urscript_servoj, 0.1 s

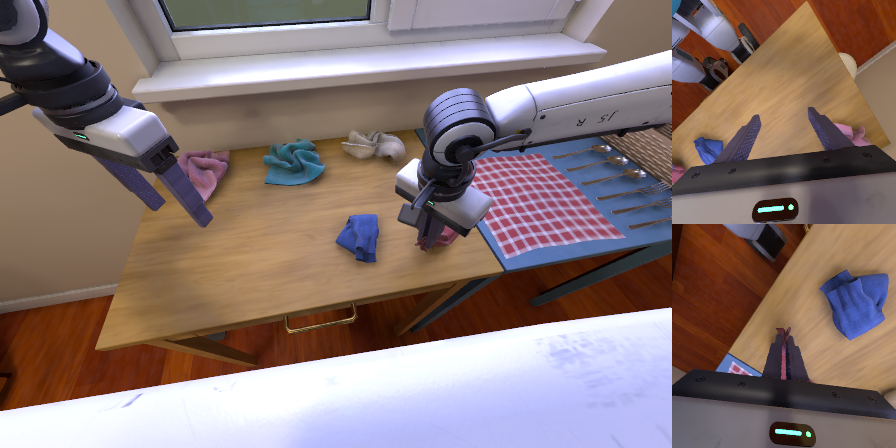R joints 109 45 -114 127 -89 85 -44, 357 -226 876, 3 -21 -98, 84 53 -9, 7. L joints 94 50 -77 112 98 -104 35, 413 212 978, 0 0 -100, 47 88 0, 88. Torso joints 318. Base. Head -8 55. Camera 141 -10 1276, 57 -8 -82, -14 -99 0
servoj([1.9086, 0.7919, -1.9965, 2.2174, -1.5606, 1.4904, -0.7699]) # right
rq_move(240) # right
servoj([1.6389, 0.8644, -1.3441, 1.9496, 1.7181, -1.8096, 0.6184]) # left
rq_move(79) # left
set_torso([0.318])
set_base([0.000, 0.000, 0.0000])
set_head([-0.1395, 0.9612])

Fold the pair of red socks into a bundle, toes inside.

servoj([1.9074, 0.8726, -1.9693, 2.1494, -1.4661, 1.4799, -0.9311]) # right
rq_move(246) # right
servoj([1.6391, 0.8636, -1.3445, 1.9493, 1.7176, -1.8102, 0.6188]) # left
set_base([0.000, 0.000, 0.0001])
